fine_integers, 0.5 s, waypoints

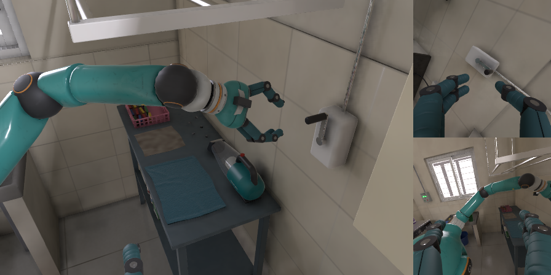R 302 -98 1379, -8 99 -7, 99 7 -11, 126, tips 0 -75 146, 12 74 147, -12 74 147. L 719 180 1301, 88 -3 -47, 42 49 76, 45, tips 0 32 146, 12 -30 147, -12 -30 147. Camera 374 -279 1634, 32 76 -56, 92 -39 -2
30172,-9820,137947,-12597,-12137,-10375,12610,0,-7487,14559,1152,7361,14675,-1151,7361,14675,71894,17992,130076,10808,18225,6183,4516,0,3180,14567,1152,-3046,14660,-1152,-3045,14659

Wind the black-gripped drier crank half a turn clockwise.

30159,-9836,137942,-12589,-12137,-10373,12610,0,-7487,14560,1151,7360,14675,-1152,7360,14675,73362,19087,131227,9821,18310,5795,4569,0,3211,14597,1152,-3096,14684,-1151,-3095,14684
